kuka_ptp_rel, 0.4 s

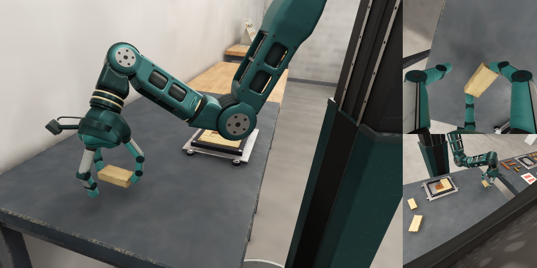R joints -8 16 108 34 -99 131, 468 114 63, 2 -1 -100, -35 -94 0, 84, tips 0 -49 153, 44 26 153, -44 25 153. Torso joints 723. Camera 283 598 411, -1 -90 -44, -100 -1 5

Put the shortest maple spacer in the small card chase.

PTP_REL {A1 6.43, A2 -0.79, A3 2.87, A4 -4.45, A5 -2.22, A6 -24.53}
GRIP(69.5)
